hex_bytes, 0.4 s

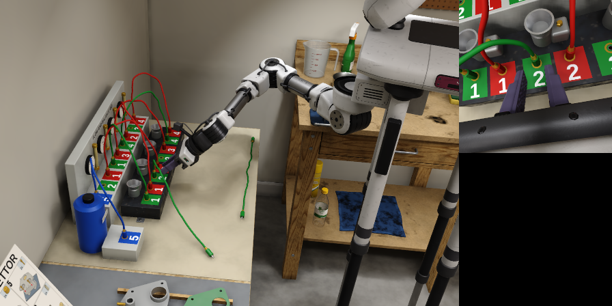R -162 998 1412, -72 69 3, 7 3 100, 26. Base. Camera 1087, 3 55 84, 100 -5 0

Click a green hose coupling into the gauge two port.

78B68E57D93F4EB866BC5800800800
